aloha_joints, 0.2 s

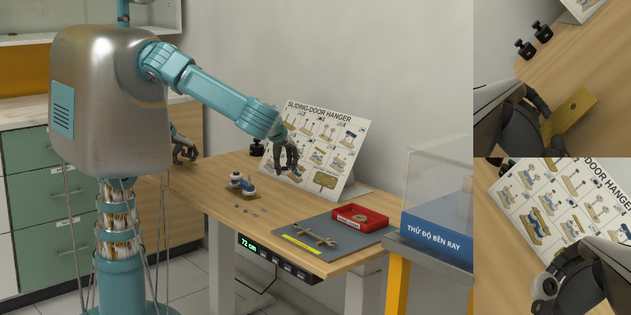R joints 49 60 -68 111 35 -51 48, 481 -266 120, 0 0 -100, 97 22 0, 41, tips 16 19 124, 21 75 125, 4 75 125. L joints 29 52 -67 111 4 -57 74, 406 231 18, 0 -1 -100, -100 1 0, 17, tips 17 -25 106, 17 -68 108, 6 -45 63. Torso joints 322. Base. Camera -743 -1645 749, 57 76 -31, 80 -60 0
[0.502, 0.902, -1.177, 1.938, 0.072, -0.999, 1.287, 0.17, 0.017, -0.025, 0.106, 0.017, -0.068, 0.108, 0.006, -0.045, 0.063, 0.858, 1.056, -1.190, 1.934, 0.609, -0.888, 0.831, 0.42, 0.016, 0.019, 0.124, 0.021, 0.075, 0.125, 0.004, 0.075, 0.125, 0.322, 0.000, 0.000, 0.000]

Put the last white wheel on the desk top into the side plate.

[0.503, 0.903, -1.177, 1.940, 0.072, -1.001, 1.286, 0.02, 0.016, -0.030, 0.104, 0.018, -0.059, 0.105, 0.006, -0.044, 0.064, 0.844, 0.984, -1.221, 2.044, 0.475, -1.030, 0.985, 0.27, 0.016, 0.034, 0.121, 0.020, 0.065, 0.123, 0.004, 0.068, 0.124, 0.322, 0.000, 0.000, 0.000]
